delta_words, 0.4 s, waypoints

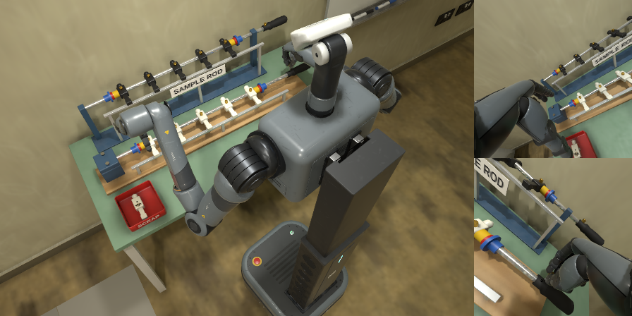R 174 1242 1250, 1 100 1, -57 0 82, 2, tips 17 38 123, 24 55 125, 6 58 124, -14 43 56. L -357 1018 728, 0 100 0, 63 0 -78, 96, tips 17 13 122, 29 -106 123, 6 -107 125, -18 -107 121. Base. Camera 1390, -4 85 53, 100 4 0

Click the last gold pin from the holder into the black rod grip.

R left 1 down 3 away 1 close 2t501512496i499494498m500494497r500500500 L right 0 B500500500
